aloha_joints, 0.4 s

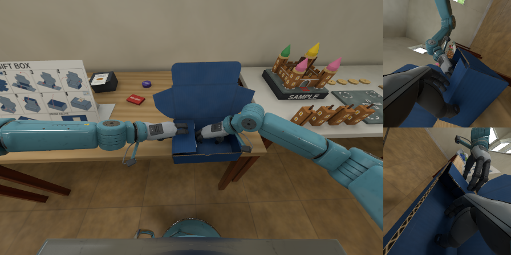R joints 57 38 -63 109 65 -58 -27, 469 -74 817, 18 0 -98, 14 99 2, 53, tips 14 13 123, 20 80 125, 4 81 125. L joints 90 53 -109 123 4 -15 43, 464 59 884, 49 -31 -81, -8 91 -40, 50, tips 15 -16 124, 22 -86 126, 4 -78 125. Torso joints 252. Base. Head 0 52. Camera 163 1 1300, 62 0 -78, 0 -100 0
[1.566, 0.919, -1.901, 2.155, 0.063, -0.253, 0.751, 0.52, 0.015, -0.016, 0.124, 0.022, -0.086, 0.126, 0.004, -0.078, 0.125, 0.999, 0.672, -1.102, 1.895, 1.138, -1.015, -0.469, 0.55, 0.014, 0.013, 0.123, 0.020, 0.080, 0.125, 0.004, 0.081, 0.125, 0.252, 0.000, 0.000, 0.000, 0.001, 0.901]

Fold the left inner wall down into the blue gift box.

[1.942, 0.652, -2.261, 2.081, 0.349, -0.301, 0.775, 0.46, 0.015, -0.020, 0.124, 0.022, -0.084, 0.125, 0.004, -0.073, 0.125, 0.979, 0.670, -1.113, 1.863, 1.138, -0.994, -0.498, 0.55, 0.015, 0.013, 0.124, 0.022, 0.081, 0.126, 0.004, 0.081, 0.125, 0.251, 0.000, 0.000, 0.000, 0.001, 0.901]
